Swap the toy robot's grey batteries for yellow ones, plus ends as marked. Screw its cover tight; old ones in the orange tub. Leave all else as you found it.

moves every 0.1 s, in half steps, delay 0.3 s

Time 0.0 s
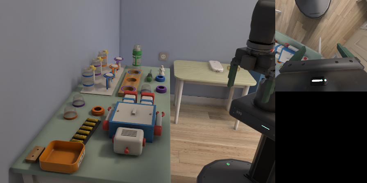C527 R586582414500600500553500415110e644476468

hold
B503501500
B511503500
B523505500
B535508500
B545510500
B553513500
R498500499 B559514500
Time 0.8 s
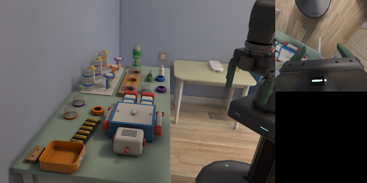C527 R580582408500600500553500415110e638476462

B563515500
B565515500
B564515500
B562514500
B557513500
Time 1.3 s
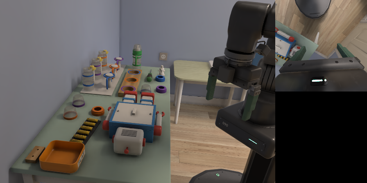C527 R557582384500600500553500415110e615476439

B551512500
B542510500
B533508500
B522505500
B510502500
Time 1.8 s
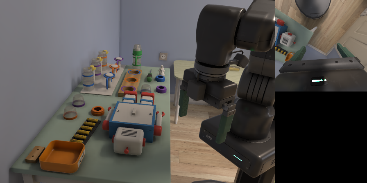C527 R536582363500600500553500415110e594476418

hold
hold
hold
hold
hold
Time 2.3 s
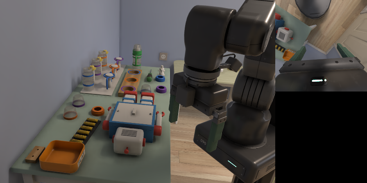C527 R533582359500600500553500415110e590476414

hold
R496504529500508500460
R492510563500518500460
R487514595500528500460
R483516611500534500500
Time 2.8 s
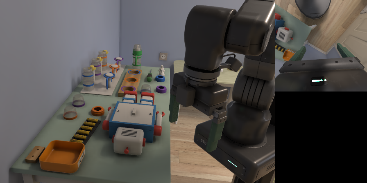C527 R532582361500600500552500414110e590476414

R483518620500536500460
R482520621502536501466
R482520621502536501500
R482520621502536501500
R481518623502536501500
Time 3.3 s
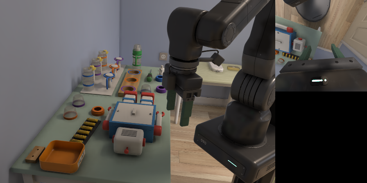C527 R528587389500600499524499403055e595475423

R481518623502536501500
R481520623502538501500
R482520621502538501500
R481520623502536501500
R481520623503536499500
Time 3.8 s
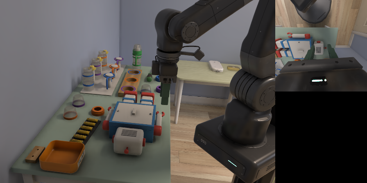C527 R523592422500600499491499400044e594475425

R481520623503536499500
R481520619502536501500
R484516604502532501500
R488512584504524500500
R493508548504514500500
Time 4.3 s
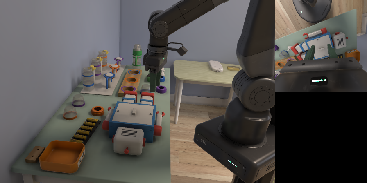C527 R518598454500600499458499409044e581477429

hold
R500500500
R501498498500500500500
hold
hold
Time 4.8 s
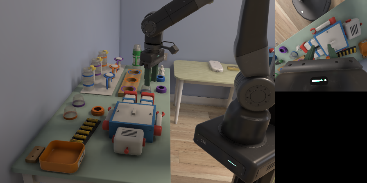C527 R516600465500600500448500415044e576478433

hold
hold
hold
hold
R501498498
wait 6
R505504530500508500500
R507510565500516500500
R508514597500524500500
R508518615500530500500
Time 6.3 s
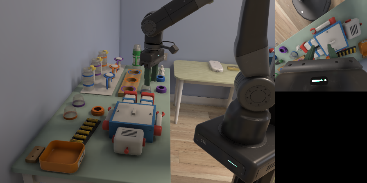C527 R516600465500600500447500415044e575478434

R509518625502534501500
R510518627503534499500
R510518627503534499500
R509520626502534501500
R509518626502532501500
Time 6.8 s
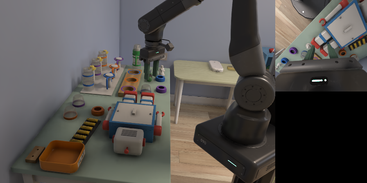C527 R518604494500600500428499431044e565483448

R510518627501532498500
R510518627501534498500
R510518627502534501500
R509518626502532501500
R509518626502532501500
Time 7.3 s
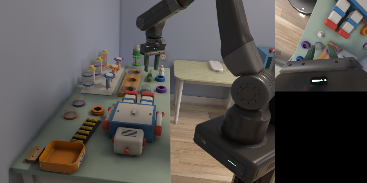C527 R520609528500600499410500456044e558493470

R509518626503534499500
R509518625503534499500
R509518622500532500500
R508518615502530501500
R506514596502526501500
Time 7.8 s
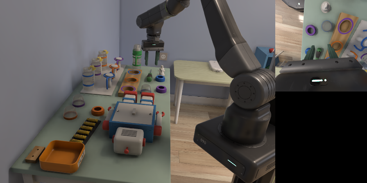C527 R523614562500600500401500486044e554509492

R504508570502518501500
R503504538502510501500
hold
hold
hold
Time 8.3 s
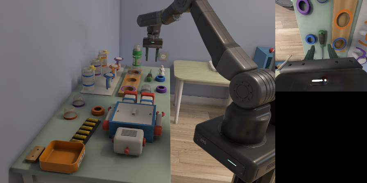C527 R525618588500600500400500508044e553526506

hold
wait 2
R496496498
hold
R499498497
hold
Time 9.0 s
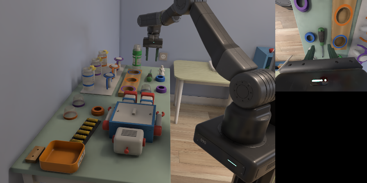C527 R525619588500600500400500509044e553526506

hold
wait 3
R498524483
R493552469501502498500
R492574460499504497500
R494582461
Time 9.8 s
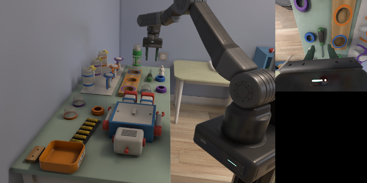C527 R524619588500600500400500509044e553526506

R495580470500502500500
R496570482
R500558491
R502548496
R501528498
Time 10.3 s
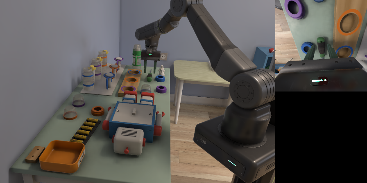C527 R522639580501600500401501511044e549530507

hold
hold
hold
hold
hold
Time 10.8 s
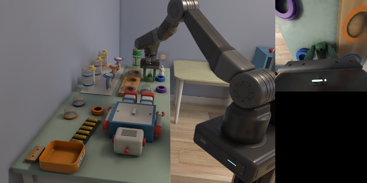C527 R523647579501600500401501511044e548534508

R501498498
hold
hold
R501498498500502500486
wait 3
R501498498500500500495
hold
hold
R499468497
R499432497
R498398495
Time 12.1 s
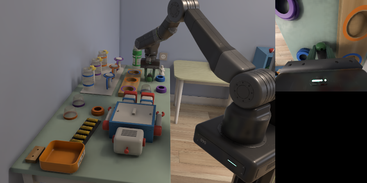C527 R523647579501600500401501512033e548534508

R499382488497500501500
R498378465490504506500
R496384439481508510500
R492396417473510513500
R490404402469510516500
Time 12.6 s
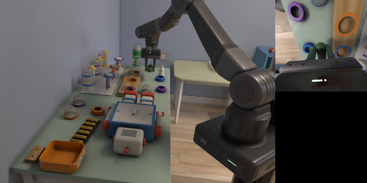C527 R522625577500600498401500512033e552520501

R490410393467512516500
R491410392467512516500
R490414389464512517500
R488418385461514518500
R488434376460514520500
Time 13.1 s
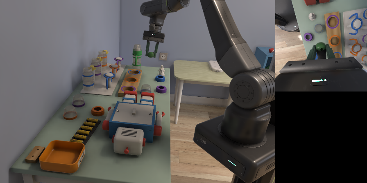C527 R520599554485595474403491523033e561503488

R487450369458514521500
R487470365455516522500
R486486362454518523500
R486492362454518523500
R487492365455516522500
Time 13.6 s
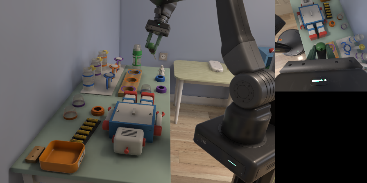C527 R517582522465577446409486539033e570491476

R487494365455516522500
R489494366454518523500
R488492367454518523500
R489492370455516522500
R490494384460514520500
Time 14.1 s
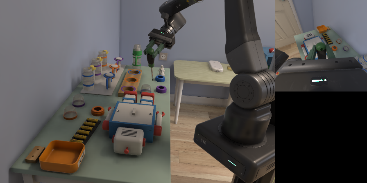C527 R514579486443541429420489558033e574487468

R495496402467512516500
R497504433477508510500
R497514458486506506500
R499520481492502503500
R500524491
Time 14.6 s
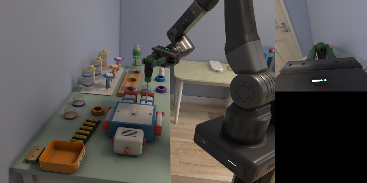C527 R511578457429504430430498571033e570488468

R500526496500500500500
R501524498
R505516503509500491500
R508520506520500479500
R511522508532500465504
